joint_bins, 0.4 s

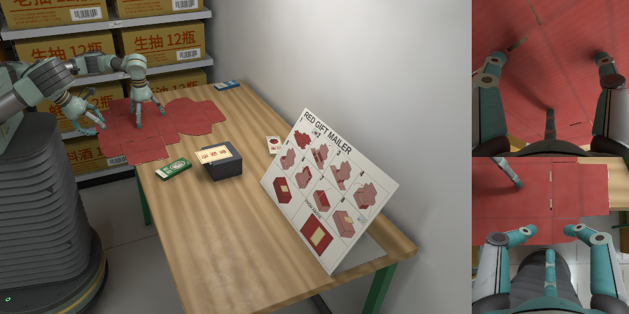R joints 121 9 -104 136 -135 93 32, 396 14 96, 56 12 -82, -22 -93 -29, 50, tips 0 -33 147, 28 16 146, -28 16 146. L joints 83 35 -74 87 -142 127 19, 554 213 15, 1 0 -100, 97 23 1, 142, tips 0 81 147, 71 -41 147, -72 -41 146. Torso joints 224. Base. Camera 680 -1291 828, 15 80 -58, 98 -18 0

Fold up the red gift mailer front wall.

106 80 115 107 104 137 153 90 128 128 128 128 128 128 128 128 128 126 128 128 128 128 126 129 239 128 128 128 128 128 128 128 128 128 128 128 128 128
